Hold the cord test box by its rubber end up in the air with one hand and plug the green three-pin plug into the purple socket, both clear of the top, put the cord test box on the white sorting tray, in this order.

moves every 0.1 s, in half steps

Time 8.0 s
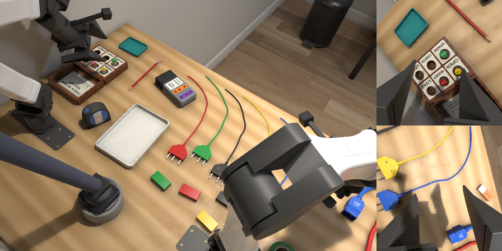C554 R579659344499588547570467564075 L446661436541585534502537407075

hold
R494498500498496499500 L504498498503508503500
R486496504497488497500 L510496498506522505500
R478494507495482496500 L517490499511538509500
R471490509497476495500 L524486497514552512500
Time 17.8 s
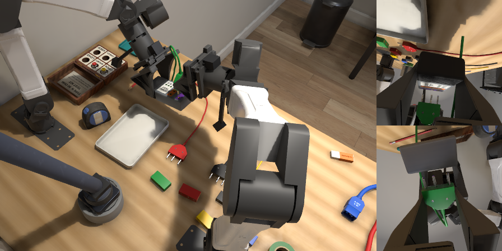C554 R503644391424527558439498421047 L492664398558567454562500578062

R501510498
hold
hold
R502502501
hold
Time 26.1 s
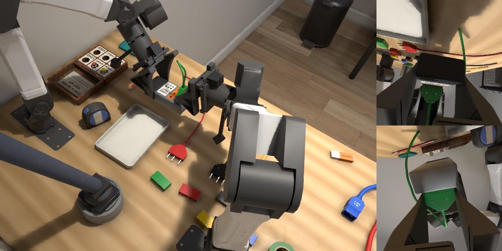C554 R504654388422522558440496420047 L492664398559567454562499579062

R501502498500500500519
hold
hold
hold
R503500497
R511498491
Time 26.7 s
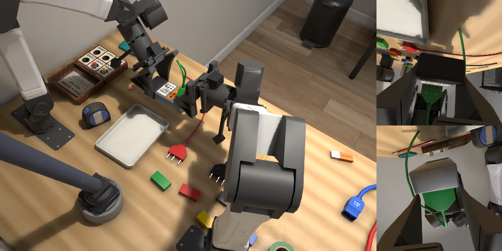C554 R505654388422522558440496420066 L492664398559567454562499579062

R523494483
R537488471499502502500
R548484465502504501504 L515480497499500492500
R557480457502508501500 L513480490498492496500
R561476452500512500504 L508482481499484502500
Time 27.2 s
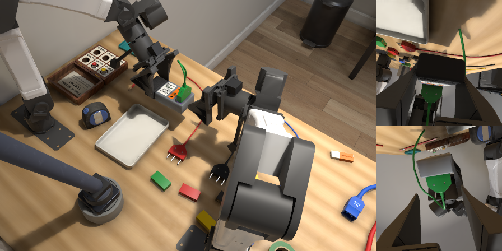C554 R516651381424522562436496423073 L492664398559568457558501581062

R565472451500516500500 L503482466499474507500
R565472451500518500500 L498484456500466513500
R557476457499516502500 L495484451500458516500
R543482468499512502500 L491486448501452517500
R524486484 L489486448504448514500
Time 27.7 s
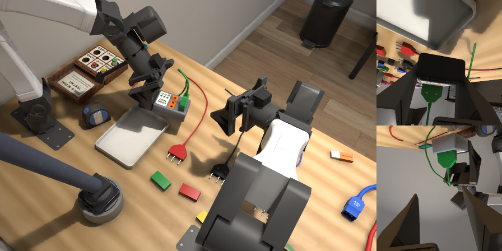C554 R529645371433522570427494432073 L487664386556580478526508596062

R511490493 L486486451505446510500
L483488455507444504500
L482490456510444501500
R500494500 L479492456511442496500
L478494458512442492500
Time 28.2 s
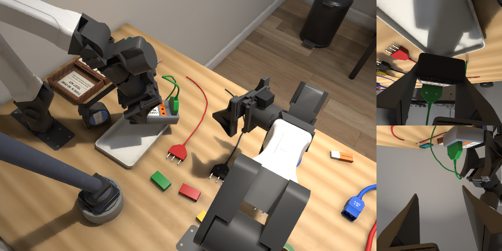C554 R530645370433522570427495432073 L479665375551586511477500597062

L477496462512442486500
L479498463511444481500
L480498468509448477500
L484496473508456475500
L488496480508462475500
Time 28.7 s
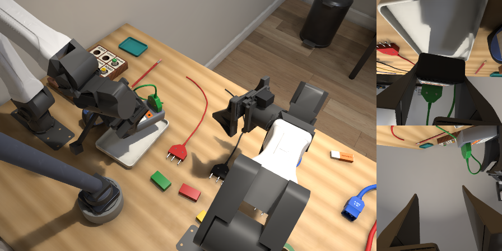C554 R530645370433522571427495432073 L471667367548579539439498579062

L492496485507470480500
L498496493504482485500
hold
hold
hold
L512502502
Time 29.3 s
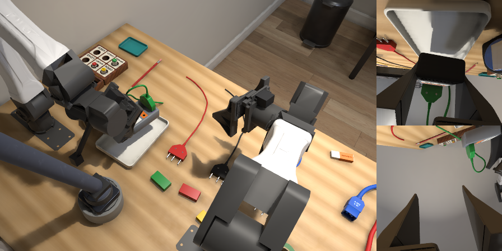C554 R530645370433522571427495432073 L469668365547576545431500572062

L511514499503498490500
L510528498
L508532496502498488500
L510532495
L510526498501500493500
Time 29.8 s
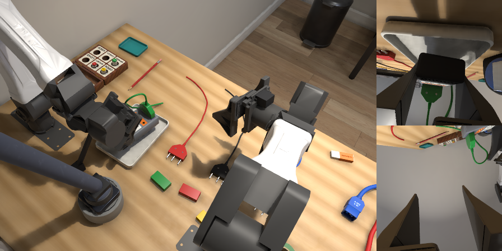C554 R530645370433522571427495432073 L469676363549575545430502572062

L508522499
L506518500
L506512502501498496500
L507508504
hold
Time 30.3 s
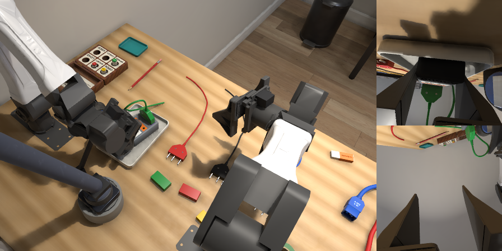C554 R530645370433522571427495432073 L469681363549575544430504572062

hold
L502506504503500497511
hold
L503506505
hold
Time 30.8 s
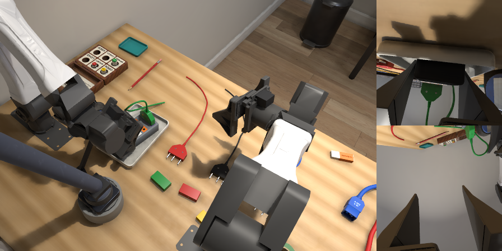C554 R530645370433522571427495432073 L469681363550575544431504572073

L502498501
L502486501
L500472503500500500500
L500450497
L495436490498500499500
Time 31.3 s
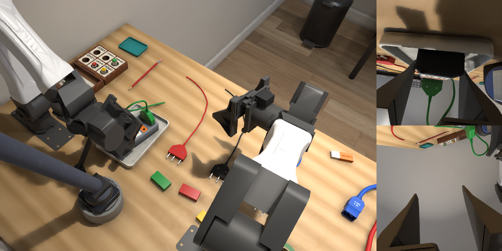C554 R530645370433522571427495432073 L468677363550575544431503572073

L491424489
L486420488
L485424487
L485440490500498500500
L488464495
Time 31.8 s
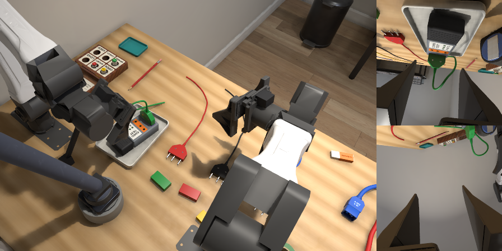C554 R530645370433522571427495432073 L466660360549575544431504572073

L496482499
hold
hold
hold
hold
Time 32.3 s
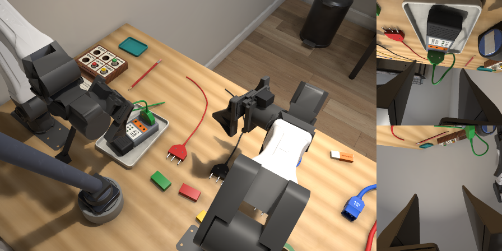C554 R530645370433522571427495432073 L465658360549575544430503572073

hold
hold
hold
hold
hold
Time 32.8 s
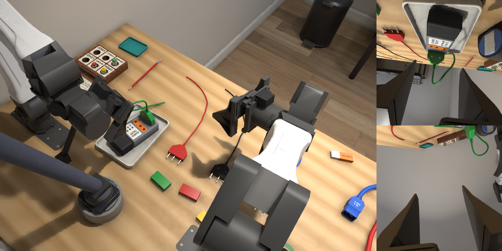C554 R530645370433522571427495432073 L465658360549575544430503572073

done
